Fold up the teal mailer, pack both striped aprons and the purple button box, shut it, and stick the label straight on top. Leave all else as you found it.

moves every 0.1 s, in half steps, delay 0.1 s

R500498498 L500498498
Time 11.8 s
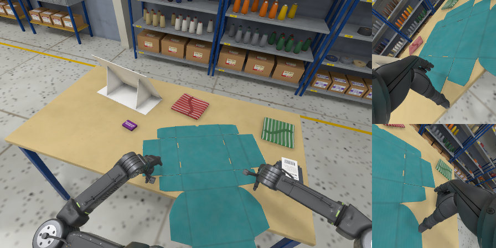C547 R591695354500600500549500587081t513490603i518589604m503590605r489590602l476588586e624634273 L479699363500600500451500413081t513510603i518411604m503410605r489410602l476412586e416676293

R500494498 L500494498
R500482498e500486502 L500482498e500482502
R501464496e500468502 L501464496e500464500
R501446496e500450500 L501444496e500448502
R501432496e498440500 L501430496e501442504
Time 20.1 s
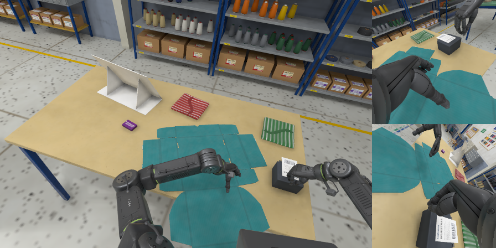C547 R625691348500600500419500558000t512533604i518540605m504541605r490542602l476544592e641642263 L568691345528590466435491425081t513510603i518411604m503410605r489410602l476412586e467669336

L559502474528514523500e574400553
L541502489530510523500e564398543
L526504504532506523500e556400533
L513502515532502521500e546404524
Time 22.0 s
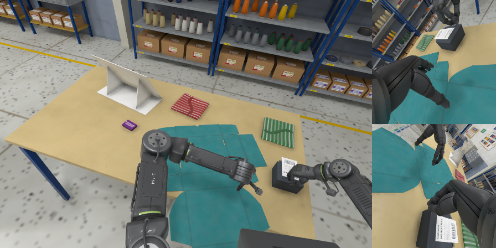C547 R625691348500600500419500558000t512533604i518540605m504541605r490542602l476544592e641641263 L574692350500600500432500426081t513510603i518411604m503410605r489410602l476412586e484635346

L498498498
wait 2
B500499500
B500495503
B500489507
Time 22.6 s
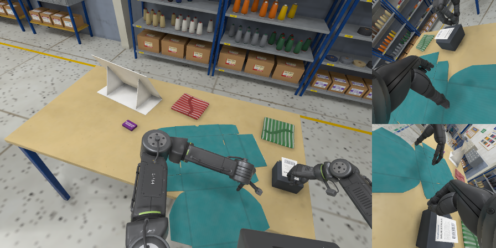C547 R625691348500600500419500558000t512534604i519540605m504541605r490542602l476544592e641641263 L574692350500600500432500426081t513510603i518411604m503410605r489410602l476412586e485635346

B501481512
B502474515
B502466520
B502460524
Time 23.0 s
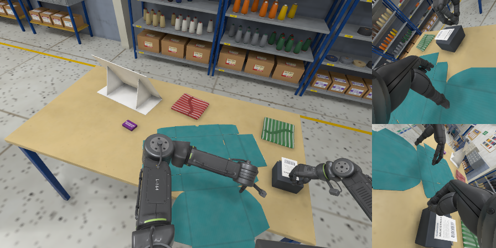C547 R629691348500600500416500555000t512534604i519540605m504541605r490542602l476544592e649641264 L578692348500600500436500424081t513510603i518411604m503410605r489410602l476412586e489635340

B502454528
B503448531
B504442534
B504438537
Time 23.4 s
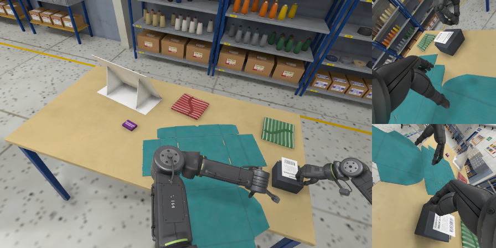C547 R638691348500600500411500546000t512534604i519540605m504541605r490542602l476544592e664641265 L588692342500600500444500417081t513510603i518411604m503410605r489410602l476412586e498635327

B504434539
B505431541
B506429542
L500498498 B505427543
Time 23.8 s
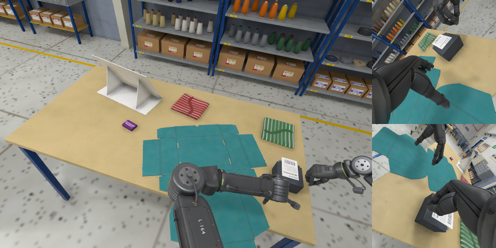C547 R648691348500600500407500536000t512534604i519540605m504541605r490542602l476544592e685641270 L599692338500600500452500412081t513510603i518411604m503410605r489410602l476412586e512635312

B505426544
B505425545
B506426544
B505427543
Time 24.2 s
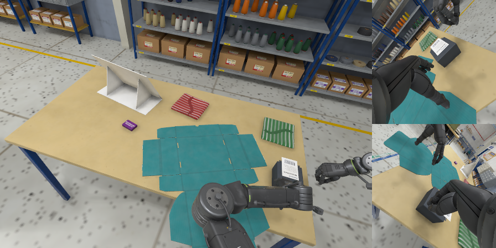C547 R660691350500600500403500524000t512534604i519541605m504541605r490542602l476544592e706641277 L612691333500600500464500407081t513510603i518411604m503410605r489410602l476412586e530635297

B505430542
Rt501504499 B505432541
B505436538
B504440536
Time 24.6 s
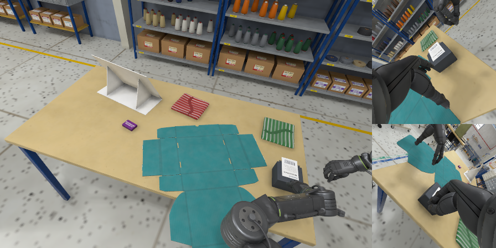C547 R671691354500600500401500513000t512534604i519541605m504541605r490542602l476544592e725641287 L625691332500600500475500403081t513510603i518411604m503410605r489410602l476412586e548635285

B503445533
B503450530
B503457526
B502463522
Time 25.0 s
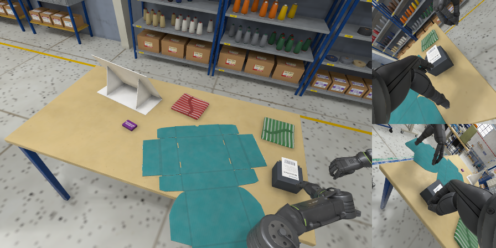C547 R678691357500600500400500504000t512534604i519541605m504541605r490542602l476544592e738641295 L635691331499600500484500401081t513510603i518411604m503410605r489410602l476412586e562635278

B501470518
B501477513
B501484509
B500492505
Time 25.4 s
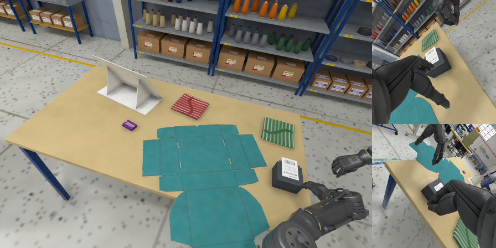C547 R682691359500600500400500500000t512534604i519541605m504541605r490542602l476544592e744641300 L640691331499600500488500401081t513510603i518411604m503410605r489410602l476412586e569635275

B500496504
B502494507
B504486514
B506479521
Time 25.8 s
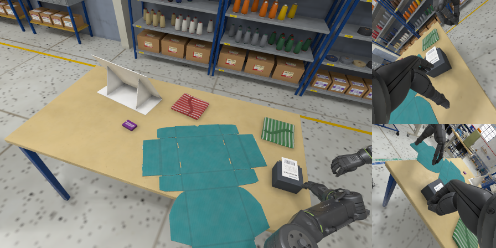C547 R680691360500600500400500497000t512534604i519541605m504541605r490542602l476544592e745641302 L639691331500600500490500400081t513510603i518411604m503410605r489410602l476412586e570635274

B509472529
B511465536
B513459543
B515454548
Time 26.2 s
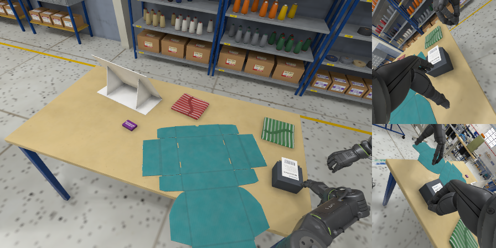C547 R679691367500600500401500488000t512534604i519541605m504541605r490542602l476544592e748641315 L640692334500600500500500400081t513510603i518411604m503410605r489410602l476412586e577635270

B517448554
B519443559
B521439564
B522436567
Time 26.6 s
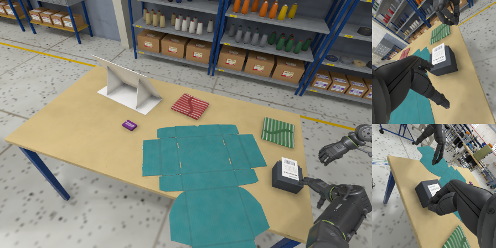C547 R673691376500600500404500471000t512534604i519541605m504541605r490542602l476544592e750641337 L641691337500600500517500401081t513510603i518411604m503410605r489410602l476412586e589635264

Ri499499500 B523433571
B524431573
B525429575
B526428575
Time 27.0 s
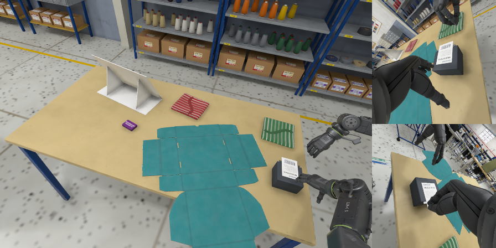C547 R662691388500600500414500450000t512534604i518542606m504541605r490542602l476544592e747641364 L640691343500600500539500408081t513510603i518411604m503410605r489410602l476412586e604635259

B526428576
B525429575
B524430574
B524432572
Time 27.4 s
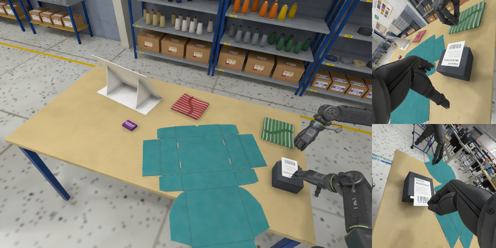C547 R652691396500600500425500434000t512535604i518542606m504541605r490542602l476544592e738641392 L638692347500600500556500417081t513510603i518411604m503410605r489410602l476412586e621635258

B523435569
B522438565
B520442561
B518446557
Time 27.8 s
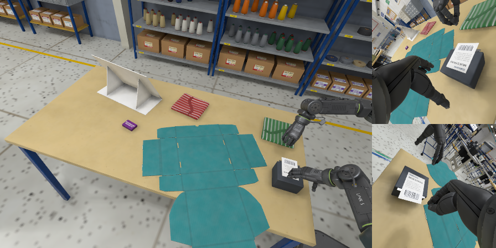C547 R638691402500600500440500420000t512535604i518542606m504541605r490542602l476544592e725641414 L636692352500600499572500431081t513510603i518411604m503410605r489410602l476412586e636635261

B516451551
B514457545
B512463539
B509469532
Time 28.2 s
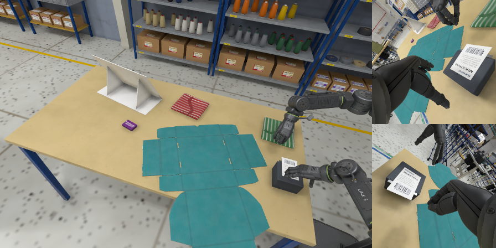C547 R631691404500600500450500414000t512535604i518542606m504541605r490542602l476544592e714641427 L634691354500600499579500439081t513510603i518411604m503410605r489410602l476412586e646635264

B507475525
B505483518
Rt501504499 B503490511
hold
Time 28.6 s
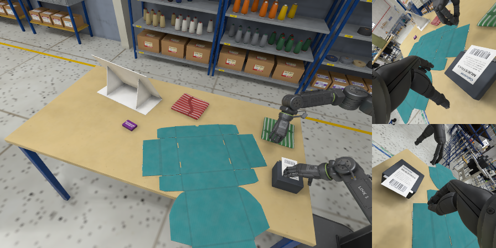C547 R627691405500600500455500411000t512535604i518542606m504541605r490542602l476544592e709641433 L633691355500600499583500444081t513510603i518411604m503410605r489410602l476412586e650635265

hold
hold
hold
hold
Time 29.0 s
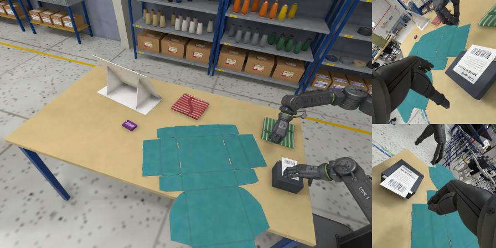C547 R627691404500600500455500411000t512535604i518542606m504541605r490542602l476544592e709641433 L633691354500600500583500444081t513510603i518411604m503410605r489410602l476412586e650635265

hold
Rt501504499i499497499 B503498501
B509495504
B517490507
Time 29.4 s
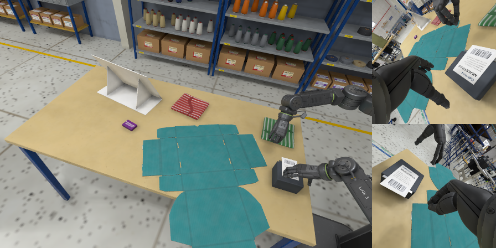C547 R625691405500600500455500411000t512535604i517542606m504541605r490542602l476544592e707641434 L631691355500600500583500445081t513510603i518411604m503410605r489410602l476412586e649635266

Ri500497499 B525486511
B533482514
B540479516
B546475518
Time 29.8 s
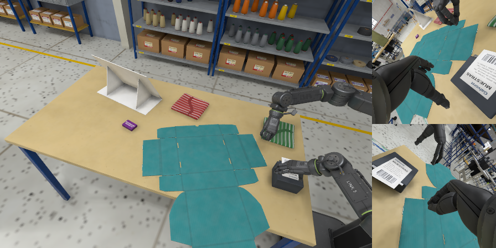C547 R611691412500600500459500409000t512535604i518542606m504541605r490542602l476544592e693641442 L619692362500600500585500448081t513510603i518411604m503410605r489410602l476412586e642636273

B550473520
B553471522
Rt500503499 B556470523
B558469524
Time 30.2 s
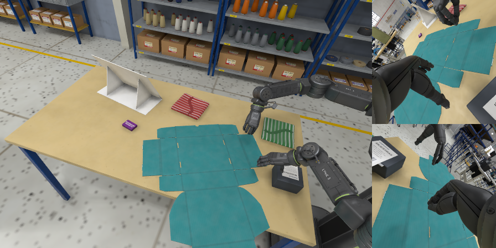C547 R592691420500600500464500407000t512535604i518542606m504541605r490542602l476544592e670641457 L603691371500600500588500453081t513510603i518411604m503410605r489410602l476412586e629635285

B558470524
Ri500498499 B556470523
B553471522
B550473520
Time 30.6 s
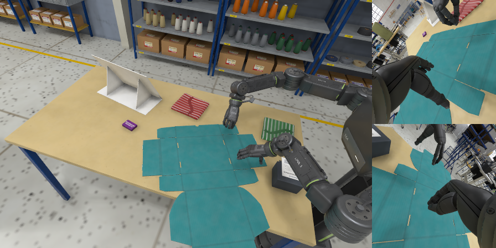C547 R568691429500600500470500404000t512535604i518542605m504541605r490542602l476544592e644641470 L582692380500600500591500459081t513510603i518411604m503410605r489410602l476412586e615635295

B545476518
B540478516
B533482514
Rt501504499 B526486511
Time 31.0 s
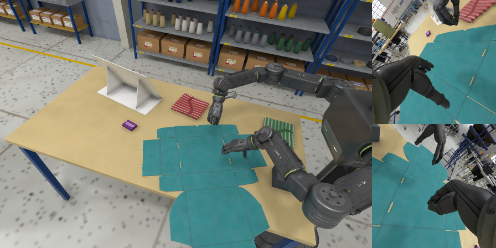C547 R550691434500600500475500403000t512535604i518542605m504541605r490542602l476544592e625641479 L567692386500600500593500463081t513510603i518411604m503410605r489410602l476412586e603635303

B518490507
Ri499497499 B510494504
hold
hold
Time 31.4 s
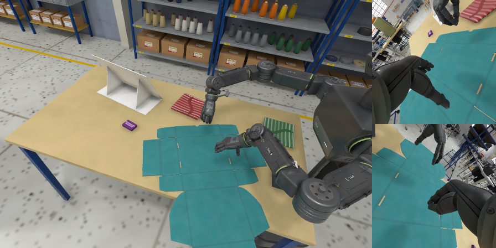C547 R545691435500600500476500403000t512535604i518543606m504541605r490542602l476544592e619641482 L563692388500600500594500465081t513510603i518411604m503410605r489410602l476412586e600635305

hold
Ri500497499
hold
hold
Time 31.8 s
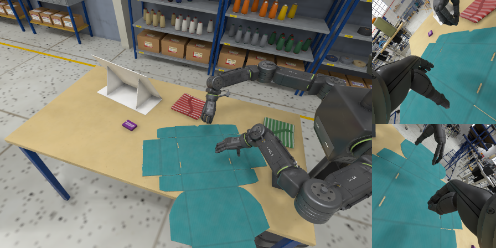C547 R546691435500600500476500403000t512535604i518543606m504541605r490542602l476544592e619641481 L563692387500600500594500465081t513510603i518411604m503410605r489410602l476412586e600635305

hold
hold
R502544498 L502544500t500498501i500502501m500503500r500503500l500502501
R502590498 L502590500t500496501i500505501m500505500r500505500l500503502
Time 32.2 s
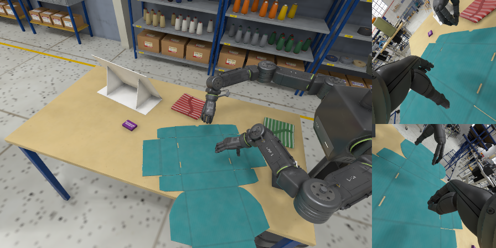C547 R546692435500600500476500403000t512535604i518543606m504541605r490542602l476544592e619642481 L563692387500600500594500465081t513510603i518411604m503411605r489411602l476413586e600636305

R500630498 L502630502t500496501m500505500r500505500
R500642498 L502640500t500494500i500505500m500505500r500505500e500578516
R502636500 L504634501t500494500i500505500m500505500r500505500l500503502e502574521
R504620499 L506620499t500495500i500505500m500505500r500505500l500504502e502560521
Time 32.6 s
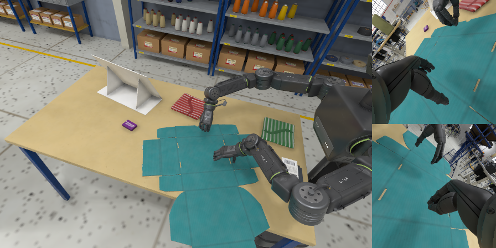C547 R545715435500600500476500403000t512535604i518543606m504541605r490542602l476544592e618653477 L563715388500600499594499465070t513502604i518420605m503419605r490419602l476417588e600647308

R506582501 L504584499t500494500i500505500m500505500r500505500e503546515
R504546499 Lt500494500i500505500m500505500r500505500l501503501e502528511
Lt500495500i500505500m500505500r500505500l501503501
Lt500494500i500505500m500505500r500505500l500502501
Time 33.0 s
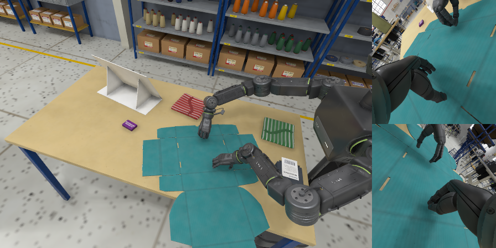C547 R545723435500600500476500403000t512535604i518543606m504541605r490542602l476544592e618658473 L563723388500600500593500464059t513496604i518425605m503424605r490424602l477421590e600653309

Lt500495500i500505500m500505500r500505500l500505502
Lt500495500i500505500m500505500r500505500l500510502
Lt500495500i500505500m500505500r500505500l500504501
Lt500496500i500505500m500505500r500505500l500505500
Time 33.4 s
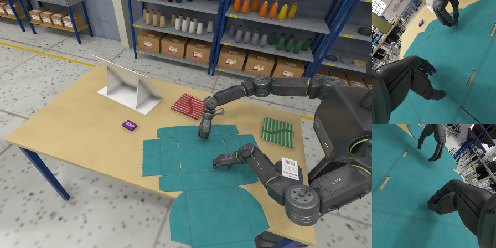C547 R545723435500600500476500403000t512535604i518543606m504541605r490542602l476544592e618658473 L563723388500600500593500464047t513490604i518431605m504430605r490430602l477429592e600653309

Lt500496500i500505500m500505500r500505500l500504500
R504496499 Lt500496500i500505500m500505500r500505500
Lt500496500i500505500m500505500r500505500l500504500
Lt500496500i500505500m500505500r500505500l500504500
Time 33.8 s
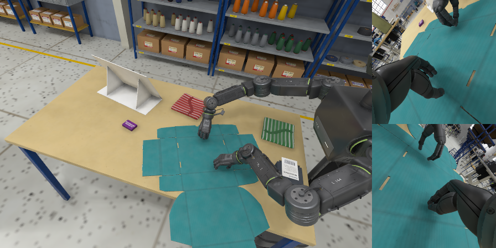C547 R545723435500600500476500403000t512535604i518543606m504541605r490542602l476544592e618658473 L563723388500600500593500464036t513485604i517438605m504437605r490436602l477433592e600653309

R502498498 Lt500496500i500505500m500505500r500505500
R502498498 Lt500496500i500505500m500505500r500505500l500504500
Lt500496500i500505500m500505500r500505500l500504500
Lt500496500i500505500m500505500r500505500l500504500
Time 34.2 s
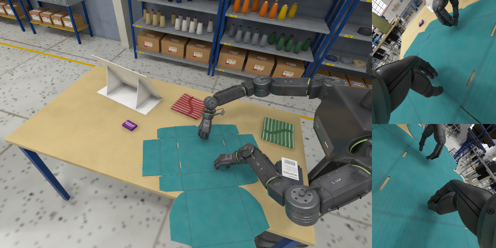C547 R545723435500600500476500403000t512535604i518543606m504541605r490542602l476544592e618658473 L563723388500600500593500465025t513481604i517444605m504443605r490443602l477438592e600653309

Lt500496500i500505500m500505500r500505500l500504500
R504502499 L502504500t500496500i500505500m500505500r500505500l500505500
R504506501 L502508500t500496500i500505500m500505500r500505500l500505500
R502510500 L502512500t500496500i500505500m500505500r500505500l500506500
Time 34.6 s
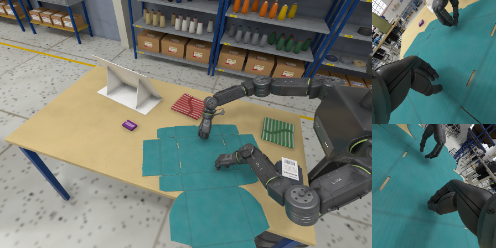C547 R545723435500600500476500403000t512535604i518543606m504541605r490542602l476544592e618659473 L563724388500600500593500464014t513476605i517450606m504449605r490449602l477444592e600653309

R502512500 L502512500t499495500i500506500m500505500r500505500l500506500
R502514498 L502512500t499495500i500506500m500505500r500505500l500506500
R504514499 L502512498t500495500i500505500m500505500r500505500l500506500
R504512499 L502514498t500495500m500505500r500504500l500506500
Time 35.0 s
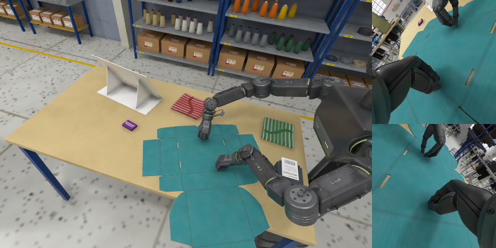C547 R545726435500600500476500403000t512535604i518543606m504541605r490542602l476544592e618660472 L563726388500600500593500464002t512471605i518456606m504455606r490455602l476451592e600654310

R504512499 L502514498t500495500l501505500
R502512498 L502514500t500495500
R502498500t502511496i499493497m500497499 L502498500t500496499i500502499
Rt503522489i498487494m500494497 Lt502485494i499508497m500504498
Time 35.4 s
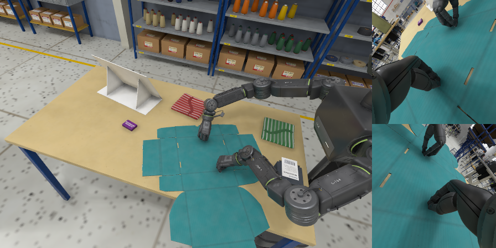C547 R546727435500600500476500403000t512535604i518542605m504541605r490542602l476544592e617661471 L563726388500600500593500464000t512467605i517458605m504458606r490458602l477456592e601655310

Rt505530483i498483491m500492495 Lt503478490i499511495m500506497
Lt505469483i498516492m501508495
Rt505525485
hold
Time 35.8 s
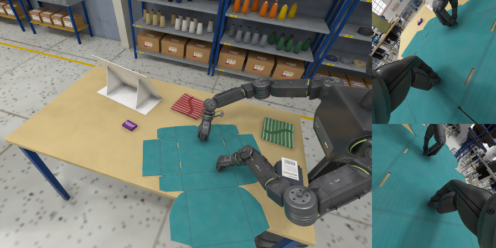C547 R545727435500600500476500403000t510542602i517540604m502541604r490542602l476544592e618661471 L563726388500600500593500464000t513461603i519459605m506459605r490458602l477456592e601655310

R504498499t506522487i499485493m502492496 L502500498t504476486i497516492
R504502499t504513492i500490496m502495498 L502504498t501486492i498510495m497504498
R504504499t503505497i501495498m502497499 L498508498502500500500t500494496i499506498m496501499
R505506497500504500500t502496500i503500500m502499500 L491508494502504500500t499502499i499501499m497499500
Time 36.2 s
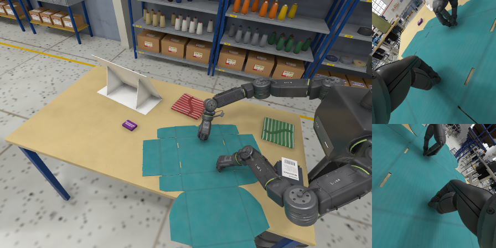C547 R545727435500600500476500403000t509541602i515539604m502542605r490542602l476544592e618661471 L563727388500600500593500464000t512461602i519459605m504459605r490458602l477456592e601655310

R506508493500510500500t502497500i504502501m501500500 L480508487502508500500t500503500i499500500
R505506489500520500500t500497500 L460508477500516500500m499498501
R504506482500526500500 L446508468500522500500t501497499m500498501
R505506477500530500500 L435508461500528500500t502485494i499506497m500502499
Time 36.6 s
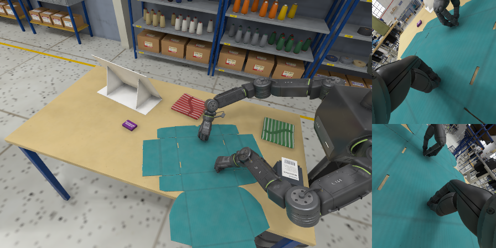C547 R546727434499600500469500405000t511538601i519539604m503540604r490542602l476544592e619661474 L559727386500600501591500458000t511466603i518461605m503460604r490458602l477456592e601654308

R509506469500532500500t499498500i501503501m499501501 L432508456500530500500t504474487i498512494m501505498
R513506462500534500500 L431508452500532500500t505472485i498513493m501506497e495470497
R518506457500536500500m499502502 L435508451500532500500e494464499
R519506449500536500500i502504502 L436508449500532502500
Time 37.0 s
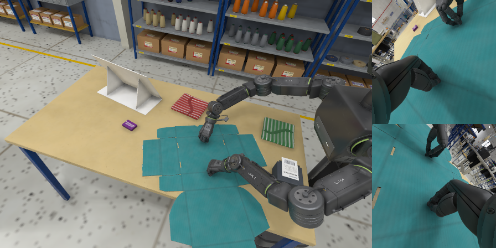C547 R547727428499600501450500413000t511537601i519538604m503539604r490542602l476544592e620659478 L548727379501600500581500442000t511460602i517463603m504460603r490458602l477456592e600649307

R523506444498536500500t499499500e496468509 L438508445500532502500i499512493
R524506436498536500500 L439506443500532502500
R526506430498536498500i502505502 L439506441500532502500m501507497
R529506426498534498500t499498500m499504502 L441506444500530502500
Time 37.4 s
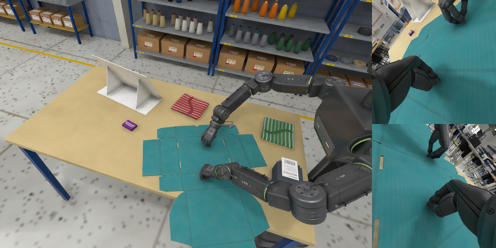C547 R550727419499600501434500425000t511537601i519538604m503539604r490542602l476544592e619653478 L539727371501600500570499429000t511460602i517463603m505460604r490458602l477456592e599645308

R529508423498534498500 L447506445502530502500
R532508421498532500500 L456506447502530502500t505476486m498507497
R530508419498530500500 L462506449502530500500
R530508419500530500500 L464506449502530500500
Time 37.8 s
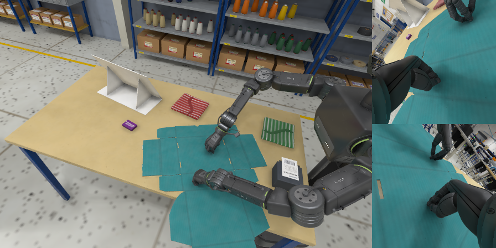C547 R555727408500600500423500437000t511536601i519538604m502539604r490542602l476544592e616649474 L532727364500600500558500419000t511459601i517463603m502460603r490458602l477456592e601652307

R527506426500528500500 L469506454502526500500
R520506447 L481506467t505482490i499510495m502505498
R513506468 L490506479500510500500t503490495i500505498m501503499
Lt502499499i501500500m501500501
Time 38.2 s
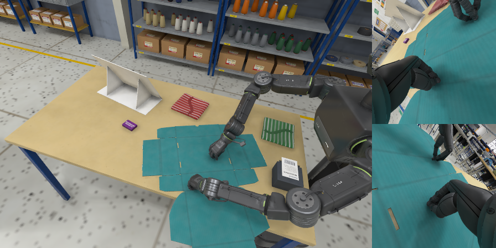C547 R557727401500600501417500445000t511536601i520539604m502540604r490542602l476544592e615652470 L529727359500600501551501414000t511459601i518462604m503460604r490458602l477456592e601657309

Lt501504501i501498501m500499502
Rt500498500 Lt500504501
Lt500503500i501498501
R503496497e498490500 L505498497t500502500
R504464501498498500500e498470510 L513464495500500500500i501498501e504470474
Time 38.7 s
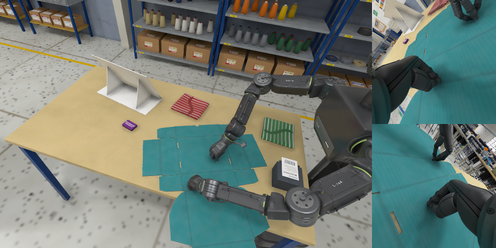C547 R557727400499600501416500445000t511536600i520539604m502540604r490542602l476544592e614652470 L528727359500600501550501413000t511462601i519461605m503460604r490458602l477456592e601657309

R504436509498494500500 L532438493t499502500e512448447
R504434528498484502500t500501500i499500500m500501500 L570434487502500502500e529436414
R508450545498474502500t502514496i498492497m501496498 L611450481503500503500m499499500e548442396
R510474556497466503500t504524489i497486494m501493496 L638472477e561450393
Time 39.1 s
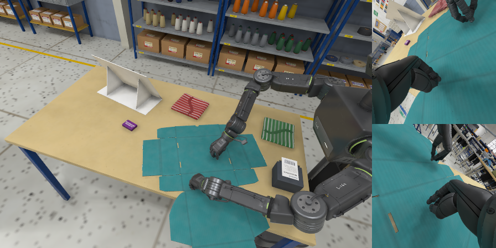C547 R557719402499600500419499441000t511536600i520542606m502542606r490542602l476544592e615645475 L534720357499600500550501413000t511462601i520460605m503459605r490458602l477456592e605648298

R507486561497464503500t504524488i497486493m501492496 L650484478506500501500e567458400
R505490562495464503500t503512494i500491496m502495497 L655490477506500501500m500499501
R504492564495464503500t503503498i505497499m502495498 L657492477506500499500
R504492564495464503500t501494502i503503502m502498499 L659492478506500499500
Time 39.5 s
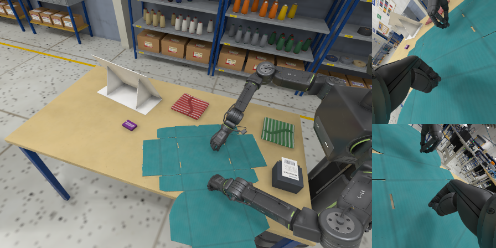C547 R558717411498600498432497427000t511544599i519538604m501543606r490542602l476544592e619641481 L555717353497600502550504414000t511462601i520460605m502459605r490458602l477456592e616642282

R506492565495462503500t499492502i500505502 L659492478506500499500
R506492565495462503500 L657492477506500501500
R506492565495462503500m501499499 L657492477506500501500
R507492563497462503500 L657492477506500501500
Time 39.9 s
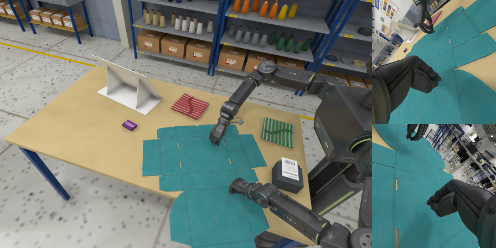C547 R559716421498600495447495415000t511540599i520541605m503542605r490542602l476544592e624646488 L579716350496600505551507414000t511463601i520459605m502458606r490458602l477456592e632642270

R507492563497462503500 L655492477506500501500
R507492563497462503500 L655492477506500501500m500500499
R505492559495464503500m500499499 L642492480
R505494542 L602494486t500501501m501501500
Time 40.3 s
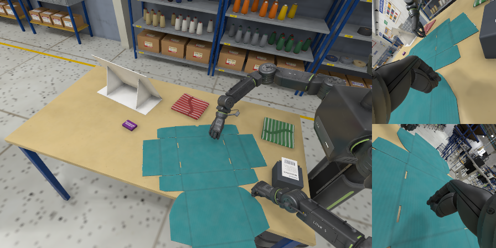C547 R559715430497600493465493407000t512540599i520541605m503542605r490542602l476544592e628651491 L602715346494599509551510414000t511463601i520459605m502458605r490458602l477456592e650641263

L557498494502500498500
L523500499
Ri500501500 Lm500501499
L504500501500500500500
